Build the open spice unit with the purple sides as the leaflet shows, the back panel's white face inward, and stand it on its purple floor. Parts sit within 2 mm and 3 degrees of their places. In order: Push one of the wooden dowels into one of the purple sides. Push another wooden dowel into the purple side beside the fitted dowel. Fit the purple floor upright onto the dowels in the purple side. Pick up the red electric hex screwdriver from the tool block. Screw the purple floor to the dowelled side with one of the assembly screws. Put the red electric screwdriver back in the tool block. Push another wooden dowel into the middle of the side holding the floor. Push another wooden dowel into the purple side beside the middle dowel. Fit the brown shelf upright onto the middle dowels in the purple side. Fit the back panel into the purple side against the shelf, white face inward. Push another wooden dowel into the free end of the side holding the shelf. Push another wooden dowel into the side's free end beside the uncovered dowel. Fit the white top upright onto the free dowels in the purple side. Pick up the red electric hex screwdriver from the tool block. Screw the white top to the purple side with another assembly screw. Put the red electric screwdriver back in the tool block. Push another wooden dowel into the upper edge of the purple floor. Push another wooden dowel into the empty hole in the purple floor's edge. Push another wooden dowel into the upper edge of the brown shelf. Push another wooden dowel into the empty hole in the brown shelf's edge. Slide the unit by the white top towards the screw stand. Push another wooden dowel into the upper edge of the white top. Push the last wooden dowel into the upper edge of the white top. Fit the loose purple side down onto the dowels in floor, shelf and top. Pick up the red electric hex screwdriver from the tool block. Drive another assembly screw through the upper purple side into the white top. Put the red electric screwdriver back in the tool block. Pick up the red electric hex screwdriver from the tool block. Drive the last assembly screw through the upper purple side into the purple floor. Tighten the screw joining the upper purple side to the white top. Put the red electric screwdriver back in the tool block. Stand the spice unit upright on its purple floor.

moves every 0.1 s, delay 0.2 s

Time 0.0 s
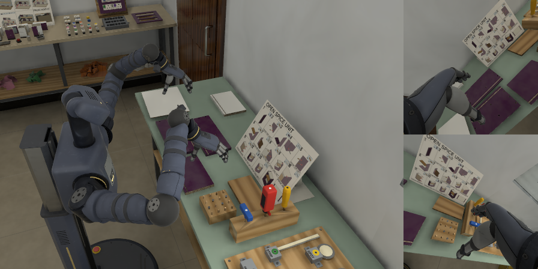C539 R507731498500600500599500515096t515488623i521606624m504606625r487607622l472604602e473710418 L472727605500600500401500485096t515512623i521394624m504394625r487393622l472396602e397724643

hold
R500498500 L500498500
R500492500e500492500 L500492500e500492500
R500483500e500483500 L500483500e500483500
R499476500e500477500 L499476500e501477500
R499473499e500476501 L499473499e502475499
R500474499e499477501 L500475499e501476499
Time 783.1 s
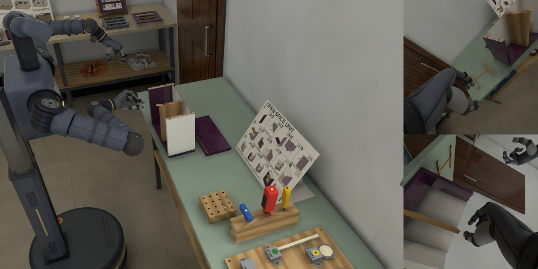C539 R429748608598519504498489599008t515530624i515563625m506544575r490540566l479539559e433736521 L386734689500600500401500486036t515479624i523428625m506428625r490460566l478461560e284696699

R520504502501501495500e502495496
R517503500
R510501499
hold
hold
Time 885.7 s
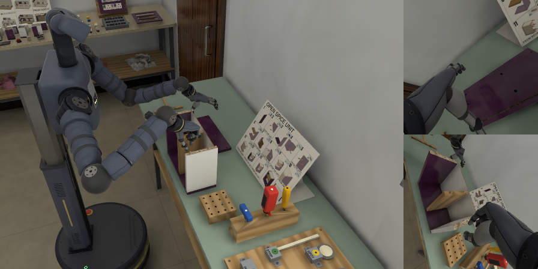C539 R488737522516598490552501586008t515530624i515563625m506543574r490540566l478539560e418710449 L501785642500600500408500462096t515537607i521370607m504370608r487369605l469375584e406766651

L501518500e495500512
L501535501500500499500e492499522
L500537502e491501516
L500528501e493503504
L500515499
L500504499
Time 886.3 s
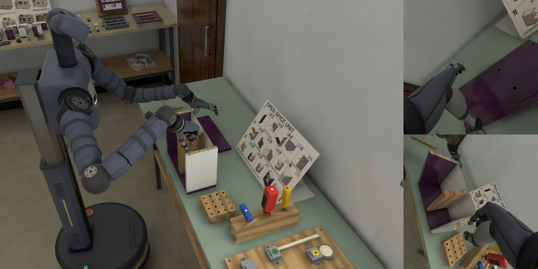C539 R488737522516598490552501586008t515530624i515563625m506543574r490540566l478539560e418710449 L501796642500600500408500462096t515537607i521370607m504370608r487369605l469375584e403766657

hold
hold
hold
hold
L500508501
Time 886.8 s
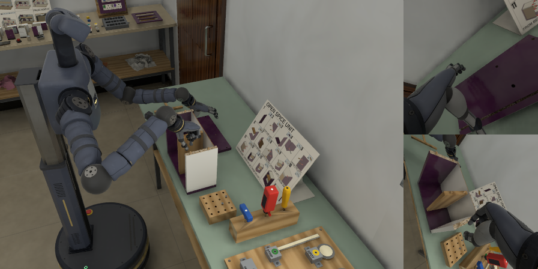C539 R488737522516598490552500586008t515530624i515563625m506543574r490540566l478539560e418710449 L501800642500600500408500462096t515537607i521370607m504370608r487369605l469375584e402767656

L500515502500501501500
L499517502
L500515501
L500514500
L500512500
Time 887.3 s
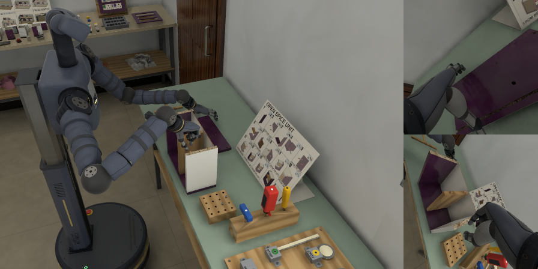C539 R488737522516598490552500586008t515530624i515563625m506543574r490540566l478539560e418710449 L501804643500600500407500462096t515537607i521370607m504370608r487369605l469375584e402767656

L499508500
Lt499499500
R500500500 Lt500499500i500504504m500504504r500505504l501503504
Li500512510m500512510r500513510l502510510
Li500513510m500512510l502510510
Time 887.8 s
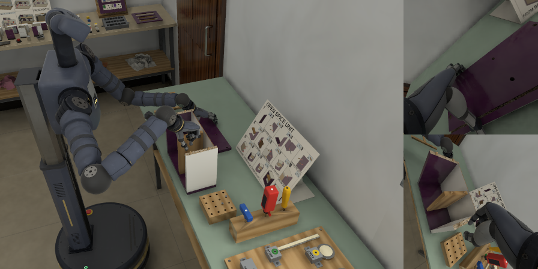C539 R488737522516598490552500586008t515530624i515563625m506543574r490540566l478539560e418710449 L501809643499600500407499463096t515537606i521370607m504370608r487369605l469375584e401768655

Lt500499501i500505504m500505503r500505504l501504504
Lt500494505i500499498m500500497
Lt500493505r500499499
L499503503
L500503513500502500500t500495504i500501500r501501500
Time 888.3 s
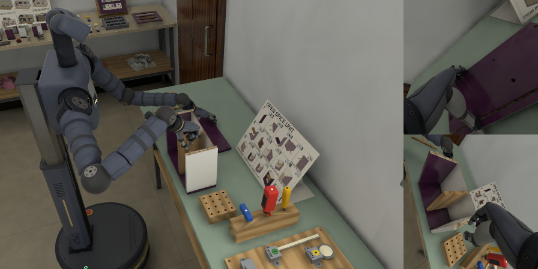C539 R488737522516598490552500586008t515530624i515563625m506543574r490540566l478539560e418710448 L501809643500600500407500462096t515536606i521377613m504377614r487379613l471383592e401768655

L500503525500504499500t499496503
L499503533501504499500t497496503r500501500
L499503535501505499500t496496502
L499503534500506500500t496496502r499500500
L499503534500507500500
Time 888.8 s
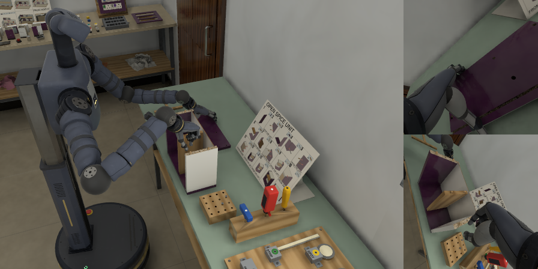C539 R488737521516598490552500586008t515530624i515563625m506543574r490540566l478539560e418710448 L501809649500600499406499466096t517535608i521376611m504375612r488377612l471383592e400767660

L499503532500511499500i500502501
L499503529501515499500
L498502523501518499500
L497502516500520499500i500503502
L497502508500520499500t496496502
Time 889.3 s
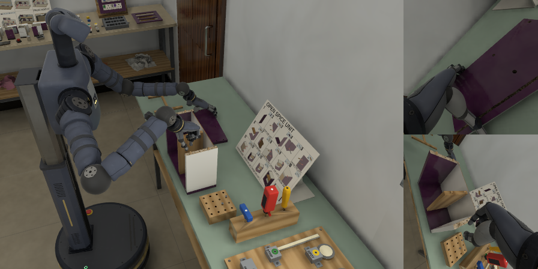C539 R488737521516598490552500586008t515530624i515563625m506543574r490540566l478539560e418710448 L501809666499600500401499483096t516535607i521374610m504375612r487377611l471383592e398763671

L496502503500520499500t496497502i502505503
L495503500500521499500
L495503498500521499500
L495502498500521499500
L495502497499521499500
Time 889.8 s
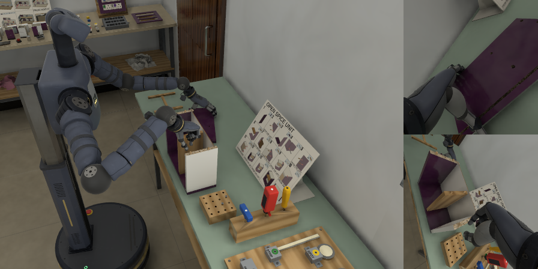C539 R488737522516598490552500586008t515530624i515563625m506543574r490540566l478539560e418710449 L499809669499600500402499517096t516536607i520374610m504375612r487377611l471383592e397758678

L495503494499521499500
L494502491499521499500
L494503488500522499500
L495503486500522500500
L495503485499521500500t497497502i504505503
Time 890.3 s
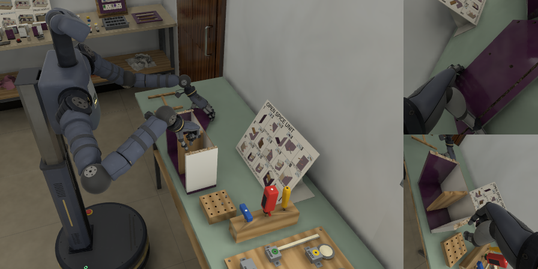C539 R488737522516598490552500586008t515530624i515563625m506543574r490540566l478539560e418710449 L497809667499600500413499550096t515536607i520374610m504375612r487377611l471383592e399755680

L495503484499521500500
L495503484499522500500
L495503485499520500500
L496503490499513500500
hold
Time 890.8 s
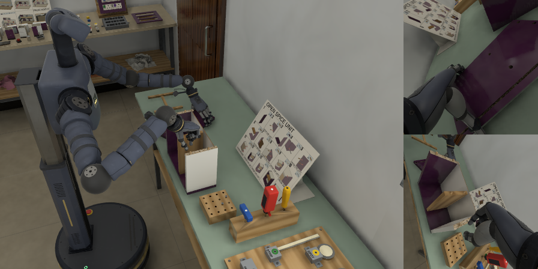C539 R488737522516598490552500586008t515530624i515563625m506543574r490540566l478539560e418710449 L495809660499600500437499578096t514536607i520374610m504375612r487377611l471383592e404753678

hold
Lt499498501i501505503
Lt500499500i500502501
L498503500500502499500t501501499i499499499m500499499r500499499l500499499
Lt501501499i499498498m500497498r500498498l499498498
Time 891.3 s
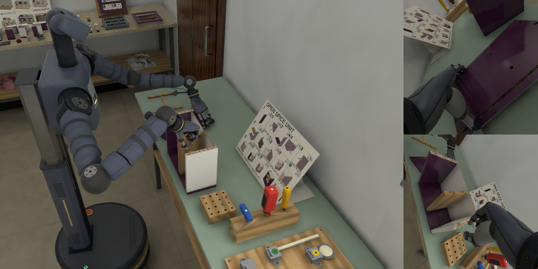C539 R488737522516598490552500586008t515530624i515563625m506543574r490540566l478539560e418710448 L494809657499600500445499584096t513536607i522373610m504375612r487377611l471383592e406753676

L499501501499501500500
L499491501
L499481500
L500474500i500499499m500499498r500496497l499497497
L500475500t501500500m500498498r500494495l499494494
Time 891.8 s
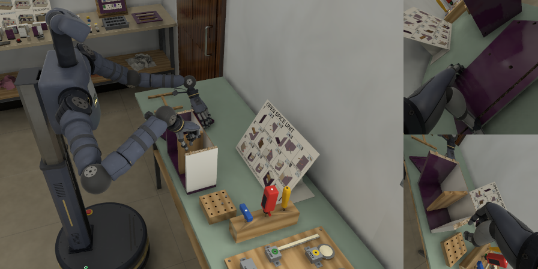C539 R488737522516598490552501586008t515530624i515563625m506543574r490540566l478539560e418710448 L494808657499600500446499584096t514537605i521371608m504372610r487375610l470381590e406752677

L500484500t501500501m500498499
L500494500
hold
hold
hold
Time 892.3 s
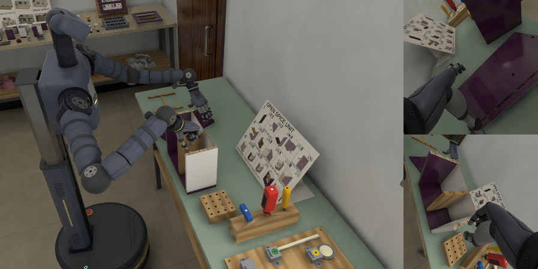C539 R488737522516598490552500586008t515530624i515563625m506543574r490540566l478539560e418710449 L494798657500600500446500584096t514537606i521370607m504370608r487370605l470377586e405751680

hold
Lt505496502i501499500m500499500
Lt532477510i502496498m500495500r500499500
Lt559445506i504491494m500488500r499495499l498499499
Lt563413488i505489492m501484498r497493498l495499498
Lt531397466i504493494m501483493r496489494l492499498
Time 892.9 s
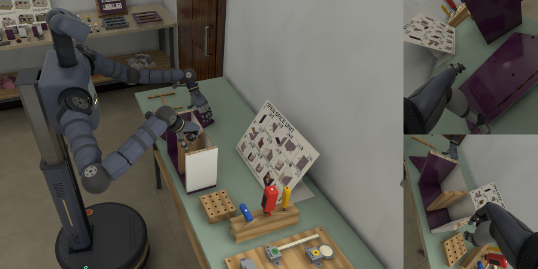C539 R488737522516598490552501586008t515530624i515563625m506543574r490540566l478539560e418710449 L494798657500600500446500584096t533526613i522368606m504366608r487369604l470376585e405750680

Lt490410459i502496496m500490495r497493496l492499499
Lt469444475i501497498m500496497
Lt479479493i499502503m500501501
Lt488502507i493523520m499519514r500509508l499501501
Lt491520513i489555530m499571520r502546521l501517514
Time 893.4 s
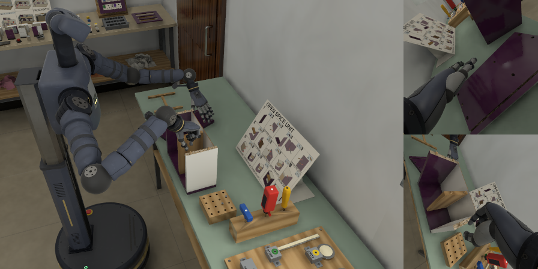C539 R488737522516598490552501586008t515530624i515563625m506543574r490540566l478539560e418710448 L494798657500600500446500584034t565401574i527357597m504347603r483357599l460376584e405750680

Lt482534512i492581523m501601488r505589502l509559519
Lt471543502i497570508m503584460r507589464l516581490
Lt471538495i501544497m503539457r505555451l514564463
Lt479525492i501516497l511527458
Lt489512497i501505499m500502493
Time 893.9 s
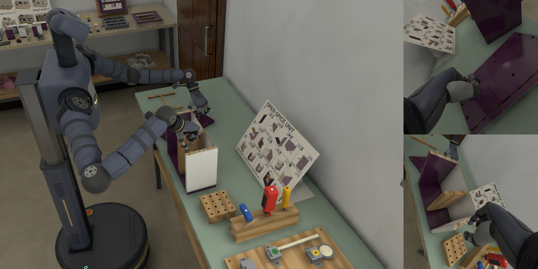C539 R488737522516598490552501586008t515530624i515563625m506543574r490540566l478539560e418710448 L494798657500600500446500584000t538437587i516442627m505453590r489455591l469450593e405750680

Lt496503497i501504499m500501494r500500494l501500493
Rt504502500i500503501m500500501 Lt498502499i500502499r500499495
Rt527513497i499525500m499500514r500499504l501500501
Rt546531485i503555491m497529546r498509534l500500514
Rt546547469i508568477m496582544r494550554l492523541 Li500501500
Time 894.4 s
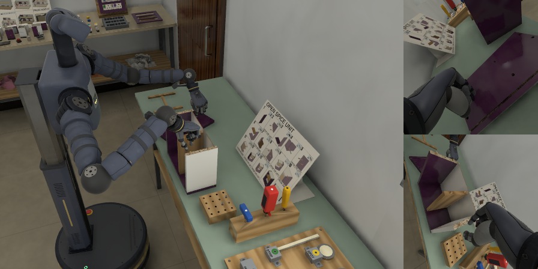C539 R488737522516598490552501586008t518531624i515565626m506543575r491540566l478539560e418710448 L494798657500600500446500584000t522455581i517453624m506457574r490460567l477461560e405750680

Rt522555458i507550476m497602515r493594533l482564537 Li500502500
Rt497546462i508525483m501578486r494596498l478581510 Li500501500
Rt489528476i505509492l487561486 Li500499500
Rt492510492i503499501m502507494l497521488
Rt498494505i495480516m500478513r500495504l501505495
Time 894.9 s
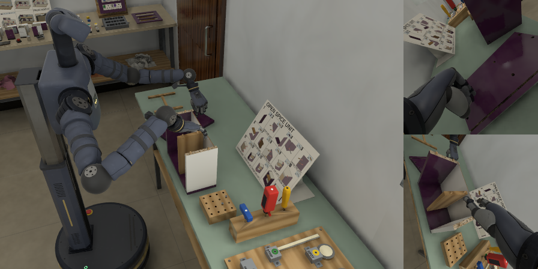C539 R488737522516598490552501586029t564597579i524638603m503645610r483635608l459608598e418710449 L494798657500600500446500584000t521456581i517453624m506457574r490460566l477461560e405750680

Rt494478513i491448527m499431515r502450521l502482511 Li500498501
Rt484465513i492421520m501404482r506409501l511441509 Li500498501
Rt471456503i497430507m502423455r507410462l517423481
Rt470463494m503464454r505448446l514442460
Rt480476493l510478462
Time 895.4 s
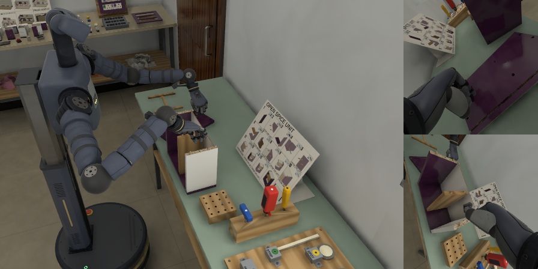C539 R488737522516598490552501586000t548577588i516574629m504561611r487571615l466579603e418710448 L494798657500600500446500584000t521456580i518453624m506457574r490460566l477461560e405750680

Rt489488497i500499500m500499492
Rt492493496i499503501l501500495
R499499513498500498500t492495497i499504500m500500499 L501500500500499500500
R497497535493501495500t494498496i499503500 L504499501500497500500
R497495551489502493500t498499498i500502500 L506499502500495500500
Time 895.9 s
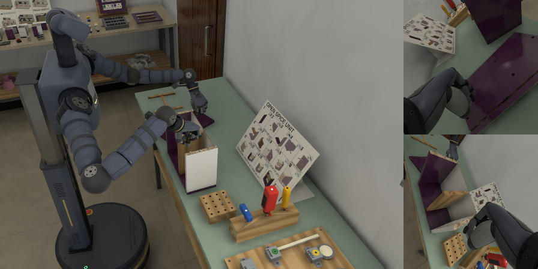C539 R488737522516598489552501585000t525545584i517547624m506544574r490540566l478538560e418710448 L494798657500600500446500584000t521456580i518452625m506457574r490460566l477461560e405750680

R498494557488503492500i500501500 L507499503500495500500
R497494557488503491500t499500499i500500501 L506499502500495500500
R495494556488503491500t499500499 L506498501500494500500
R495494555488503492500i500499500 L505498500500494500500
R495494555488502492500i499500500e541489567 L505498501500495500500
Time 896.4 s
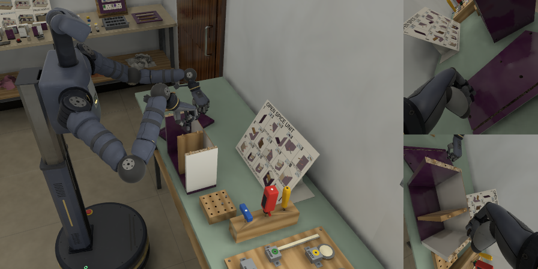C539 R486734549529591470556510582000t521544581i517548624m506543574r490540566l478538560e442718468 L497798658500600500439500579000t521456580i518452625m506457574r490460566l477461560e406750679

R495495556488502492500i500501500e534475564 L506498501500495500500
R495496556488501492500i500501500e527461563 L507498501500495501500
R491498554489499496500e519456559 L506498501500495501500
R484501550490495501500i500498500e511456553 L505498501500495500500e502498498
R478505542492492506500e504463543 L505498500500495500500e501499502
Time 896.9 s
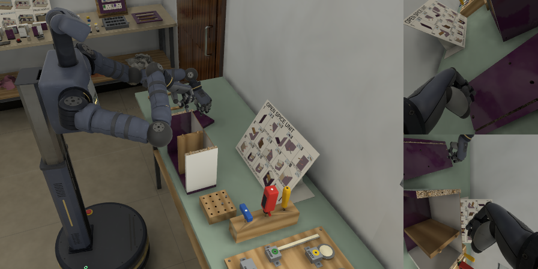C539 R484731578540577450561519577000t521544580i517547624m506543574r490540566l478538560e462708503 L500797658499600500431499573000t521456580i518452625m506457574r490460566l477461560e408750678

R475507531494490511500e501481529 L506499500500494500500
R475508523496488514500i500501501e500495519 L506497501500494500500
R477508517497488515500e500497511 L506498500500495500500
R477509514498489515500e499494510 L507498500500495500500
R476509514498489515500 L506498500500495500500
